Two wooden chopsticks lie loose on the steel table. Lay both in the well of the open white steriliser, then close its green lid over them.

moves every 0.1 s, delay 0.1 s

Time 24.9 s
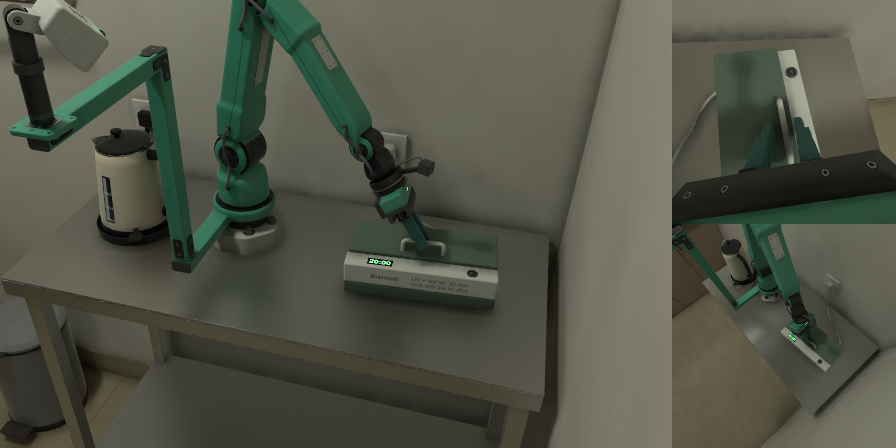C534 R547684507552581473480481404028

R492471504
R493457503499500499540
R496444502499500498527
R498439501498500497500
R499441501
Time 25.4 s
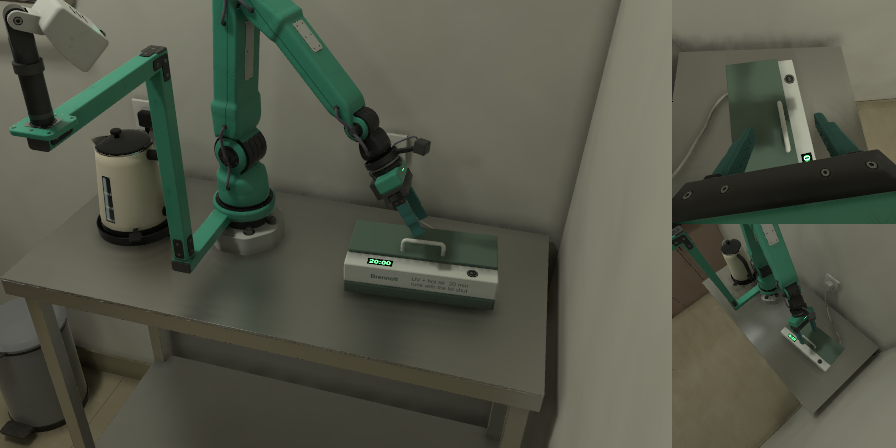C534 R544671508552581473480481404080

R500448500499500498500
R500465500
R500482500
hold
hold
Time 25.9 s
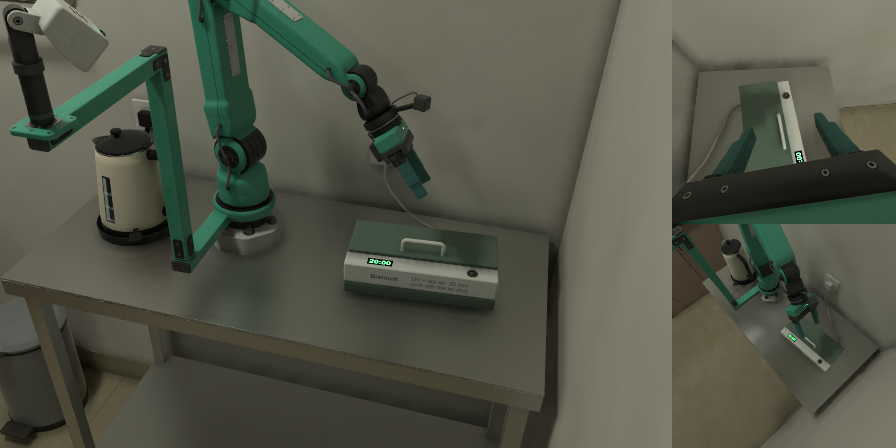C534 R544652509554579472480480404080

hold
hold
hold
hold
hold
